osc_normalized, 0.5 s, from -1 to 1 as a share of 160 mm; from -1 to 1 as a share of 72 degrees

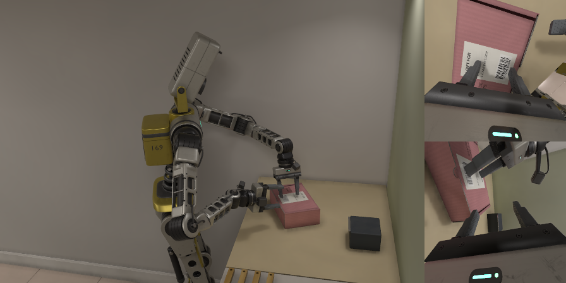R 401 -165 945, 94 27 -20, 20 5 98, 75. L 469 -65 895, 5 -25 -97, -100 -8 -3, 61. Base. Camera 47 -1762 1897, 6 92 -39, 99 -9 -6

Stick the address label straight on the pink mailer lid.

[0.025, -0.392, 0.174, -0.006, 0.000, 0.000, -0.45, -0.054, 0.094, 0.523, 0.123, -0.001, 0.001, -0.46, 0.000, 0.000, 0.000]
